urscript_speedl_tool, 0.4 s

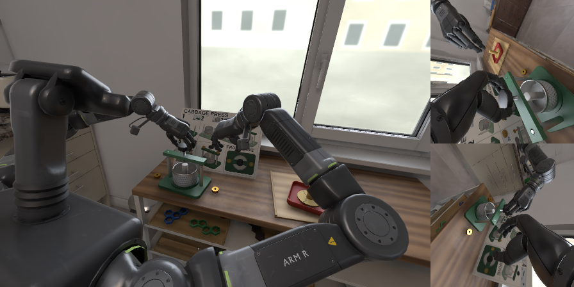R 53 297 590, 19 86 47, -92 0 39, 43, tips 15 18 124, 24 75 125, 7 76 125, -10 40 66, -21 40 59. L -115 348 703, 18 87 45, -92 -1 38, 43, tips 16 -16 124, 24 -75 125, 7 -74 125, -10 -43 56, -22 -42 51. Base. Camera 539, 1 43 90, 100 -3 0

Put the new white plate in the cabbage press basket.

speedl(in_tool([0.000, 0.000, 0.000, 0.00, 0.00, 0.00]), a=5) # right
rq_move(141) # right
set_thumb([0.000, 0.000, 0.000]) # right
set_index([0.000, 0.000, 0.000]) # right
set_middle([0.000, 0.000, 0.000]) # right
set_ring([0.000, 0.000, 0.000]) # right
set_little([0.000, 0.000, 0.000]) # right
speedl(in_tool([0.010, 0.000, 0.012, 0.00, 0.00, 0.00]), a=5) # left
rq_move(180) # left
set_thumb([0.000, 0.000, 0.000]) # left
set_index([0.000, 0.000, 0.000]) # left
set_middle([0.000, 0.000, 0.000]) # left
set_ring([0.000, 0.000, 0.000]) # left
set_little([0.000, 0.000, 0.000]) # left
set_base([0.000, 0.000, 0.000])
